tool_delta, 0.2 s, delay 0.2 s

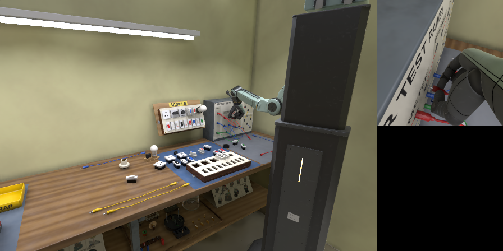R 346 380 1589, -40 89 23, 85 26 46, 0, tips 23 41 129, 26 66 131, 8 54 76, -13 51 67. Base. Camera 551, 0 26 96, 100 0 0

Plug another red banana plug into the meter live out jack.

R492501496500500500500t501503498i500495497m500500500r500500501 B500500500
